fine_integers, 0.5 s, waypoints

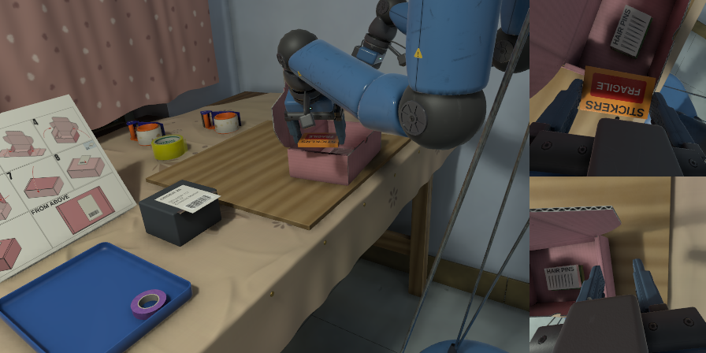R 497 -262 155, 38 18 -91, 23 -97 -10, 40. L 419 14 130, 16 -43 -89, -93 -38 1, 89. Base. Camera -102 711 434, 65 -64 -41, -73 -67 -11
49728,-26176,15470,-29209,-3082,-6094,3973,41861,1398,13017,23330,-15669,5606,8857,0,0,0

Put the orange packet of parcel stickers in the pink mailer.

49790,-26203,15420,-29196,-3081,-6084,3973,45117,-10037,9087,22049,-18275,4301,8381,2,-15,-1
